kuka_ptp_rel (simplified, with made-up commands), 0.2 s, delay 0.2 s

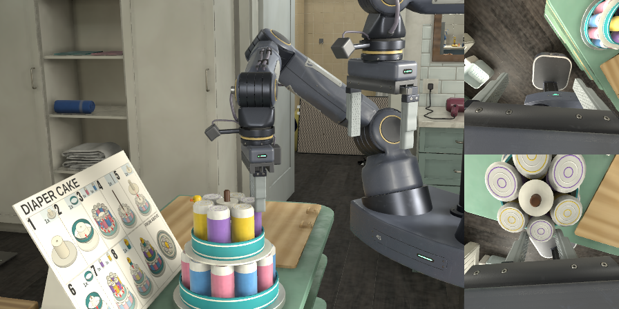R joints 15 46 54 90 -53 81 74, 486 -99 204, 0 0 -100, -38 -92 0, 44. L joints -23 13 -1 85 -18 90 24, 416 162 375, 0 0 -100, 0 -100 0, 110. Torso joints 576. Base. Camera 1102 884 576, -48 -85 -23, -87 50 -2

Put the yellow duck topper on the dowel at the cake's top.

R: PTP_REL {A1 3.32, A2 -3.17, A3 1.57, A4 1.13, A5 1.14, A6 0.76, A7 -2.44}
R: GRIP(60.4)
